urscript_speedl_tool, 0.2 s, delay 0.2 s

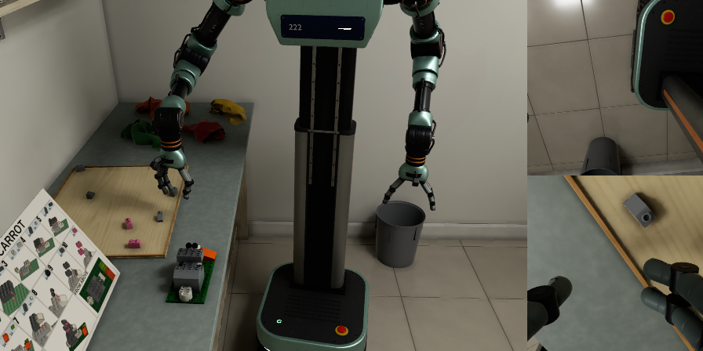R -282 786 1327, -3 100 0, -85 -2 52, 52, tips 0 -41 146, 12 29 147, -12 27 146. L 461 894 1412, 0 100 0, -98 0 21, 126, tips 0 75 145, 12 -74 147, -12 -74 147. Base. Camera 1681, -1 49 87, 100 2 0

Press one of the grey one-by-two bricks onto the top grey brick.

speedl(in_tool([-0.162, 0.135, 0.039, -0.02, 0.03, -0.48]), a=5) # right
rq_move(192) # right
set_thumb([0.000, 0.015, 0.000]) # right
set_index([0.000, -0.017, -0.002]) # right
set_middle([0.000, -0.012, -0.003]) # right
speedl(in_tool([0.000, 0.000, 0.000, 0.00, 0.00, 0.00]), a=5) # left
rq_move(0) # left
set_thumb([0.000, 0.000, 0.000]) # left
set_index([0.000, 0.000, 0.000]) # left
set_middle([0.000, 0.000, 0.000]) # left
set_base([0.000, 0.000, 0.00])
